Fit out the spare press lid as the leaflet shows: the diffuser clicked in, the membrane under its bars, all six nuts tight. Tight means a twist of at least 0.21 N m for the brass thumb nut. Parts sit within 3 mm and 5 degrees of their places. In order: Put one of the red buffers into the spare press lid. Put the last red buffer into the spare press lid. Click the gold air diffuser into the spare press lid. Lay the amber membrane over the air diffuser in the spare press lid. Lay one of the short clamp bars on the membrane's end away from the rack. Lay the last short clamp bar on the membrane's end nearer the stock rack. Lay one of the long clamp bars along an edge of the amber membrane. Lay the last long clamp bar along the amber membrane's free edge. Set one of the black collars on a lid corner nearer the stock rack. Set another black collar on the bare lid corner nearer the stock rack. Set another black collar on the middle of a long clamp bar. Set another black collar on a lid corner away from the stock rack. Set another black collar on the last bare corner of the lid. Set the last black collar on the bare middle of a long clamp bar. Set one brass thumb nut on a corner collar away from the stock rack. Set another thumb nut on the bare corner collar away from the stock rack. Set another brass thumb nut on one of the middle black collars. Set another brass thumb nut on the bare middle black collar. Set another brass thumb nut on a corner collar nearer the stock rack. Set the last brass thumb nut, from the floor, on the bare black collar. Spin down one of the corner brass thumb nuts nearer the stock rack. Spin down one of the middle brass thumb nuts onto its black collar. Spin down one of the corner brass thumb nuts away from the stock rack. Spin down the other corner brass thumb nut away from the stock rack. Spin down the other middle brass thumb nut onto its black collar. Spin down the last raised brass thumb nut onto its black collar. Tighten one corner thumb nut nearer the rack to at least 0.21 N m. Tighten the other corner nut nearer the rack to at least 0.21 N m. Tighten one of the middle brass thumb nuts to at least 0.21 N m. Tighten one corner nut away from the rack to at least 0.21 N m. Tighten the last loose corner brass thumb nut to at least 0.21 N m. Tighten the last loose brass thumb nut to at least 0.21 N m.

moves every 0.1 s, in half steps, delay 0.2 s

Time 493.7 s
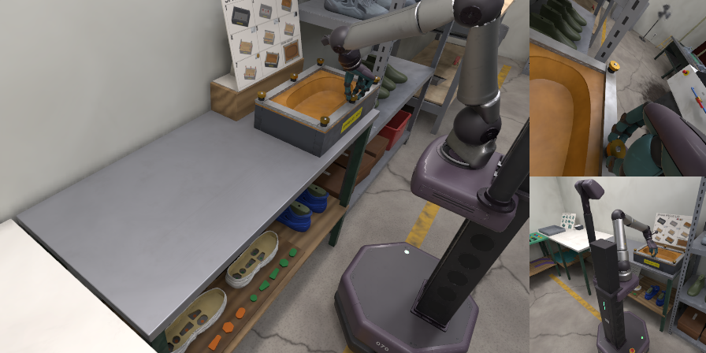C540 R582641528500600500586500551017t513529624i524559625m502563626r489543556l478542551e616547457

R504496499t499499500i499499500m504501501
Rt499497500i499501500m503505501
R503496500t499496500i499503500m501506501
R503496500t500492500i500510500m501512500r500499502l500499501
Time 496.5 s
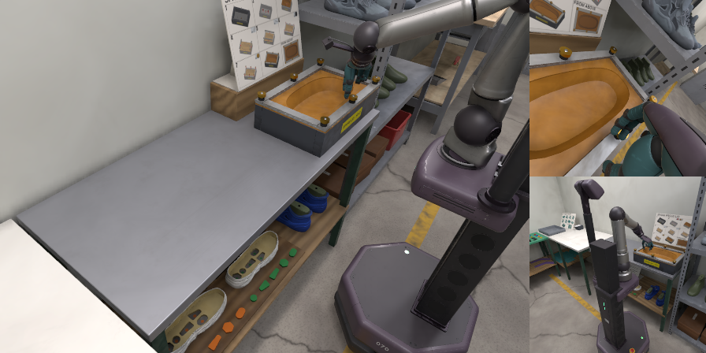C540 R572630514500600500518500598037t515521624i523573626m506573625r490540566l478540559e644539460

R484498475498456501500
R484500475498454501500
R482498473500454503500
R484498475501454502500
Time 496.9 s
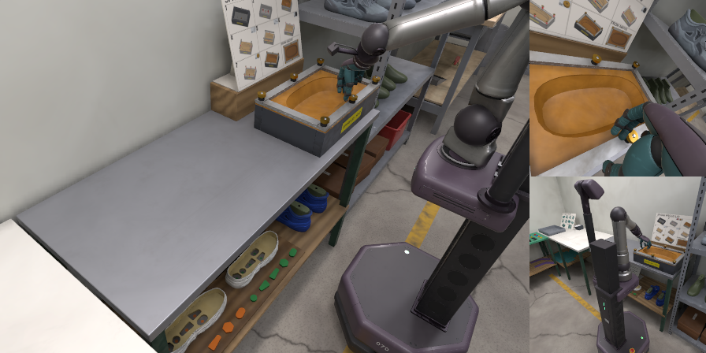C540 R569630509500600500491501600037t515521624i523573626m506573625r490540566l478540559e650538462

R484498475501456502500
R484500475500456500500
R482500473500456500500
R484500475500454500500
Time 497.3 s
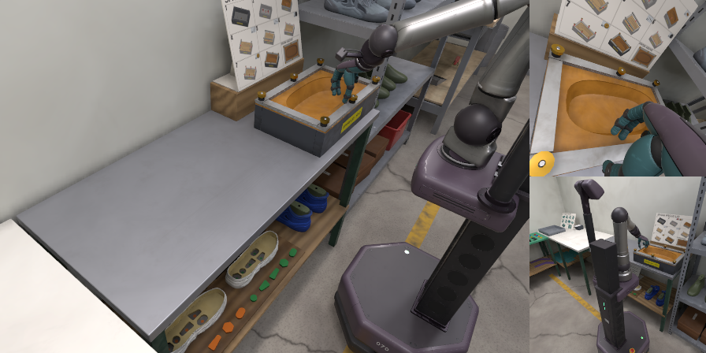C540 R566630505500600500463500593037t515521624i523573626m506573625r490540566l478540559e656538465

R484502475498454501500
R485504476498454501500
R484506475498456501500
R485506476501456502500
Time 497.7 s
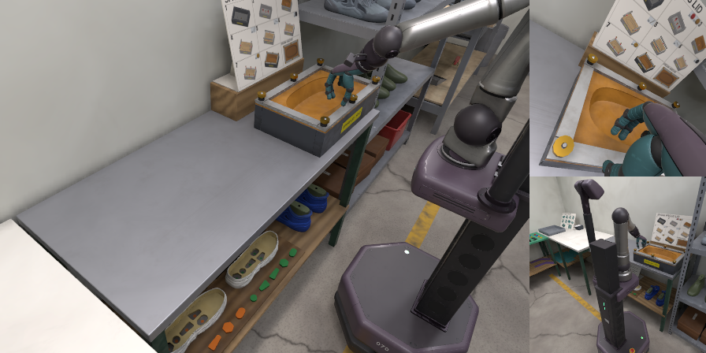C540 R562630500500600500439500579037t515521624i523573626m506573625r490540566l478540559e659538467

R485508476501454502500
R485510476501454502500
R483510477498454501500
R484510475498454501500
